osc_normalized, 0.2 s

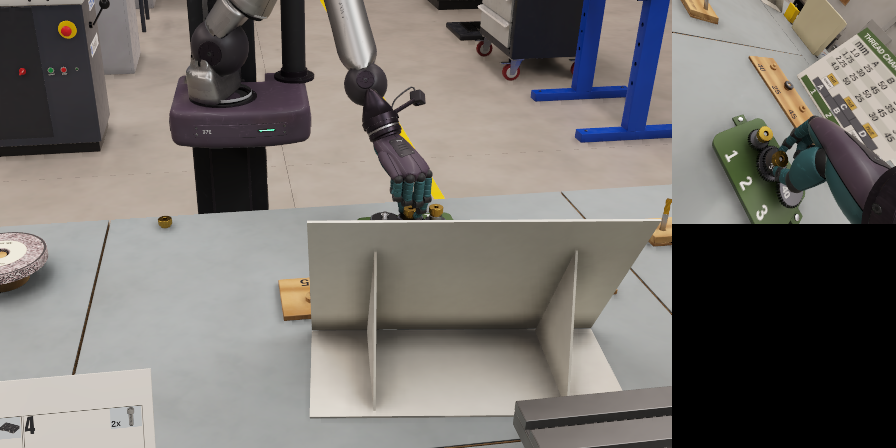R 402 339 59, 1 1 -100, 85 52 1, 9, tips 13 30 124, 17 63 125, 7 45 69, -10 42 62, -21 41 56. Base. Camera 1657 86 699, -88 8 -47, 9 100 0

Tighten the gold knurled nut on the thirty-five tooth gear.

[0.000, 0.000, 0.000, 0.000, 0.000, 0.000, 0.74, -0.030, -0.125, 0.028, -0.020, 0.119, 0.026, 0.000, 0.000, 0.000, 0.000, 0.000, 0.000, 0.000, 0.000, 0.000, 0.000, 0.000, 0.000]
